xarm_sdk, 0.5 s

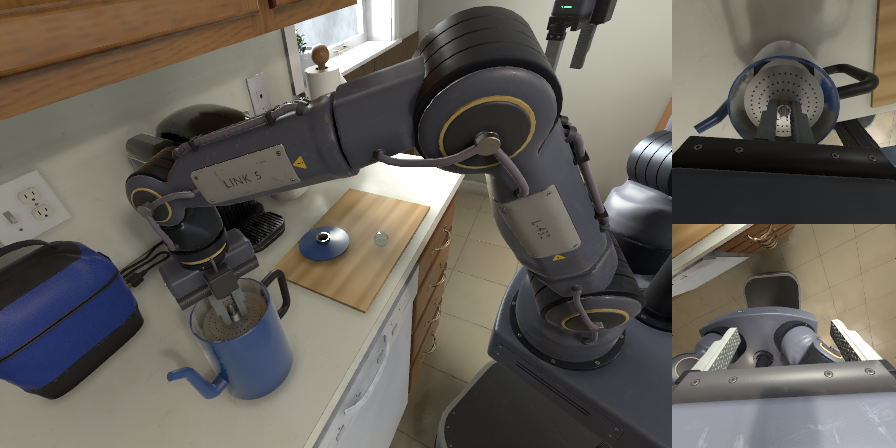R 268 -115 345, 0 0 -100, 0 -100 0, 110. L 373 573 152, 0 0 -100, 0 -100 0, 15. Base. Camera 2 613 549, 65 -44 -62, -62 -77 -11
right.set_servo_cartesian([267.9, -115.3, 344.8, 179.9, 0.1, 0.0])
right.set_gripper_position(850)
left.set_servo_cartesian([372.8, 573.1, 152.0, -179.9, -0.2, 0.1])
left.set_gripper_position(114)
base.move(0.0, 0.0, 0.0)

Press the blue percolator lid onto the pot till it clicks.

right.set_servo_cartesian([268.0, -115.1, 344.8, 180.0, 0.1, 0.0])
left.set_servo_cartesian([373.6, 573.2, 161.5, -180.0, -0.1, -0.4])
left.set_gripper_position(415)
base.move(0.0, 0.1, 0.0)
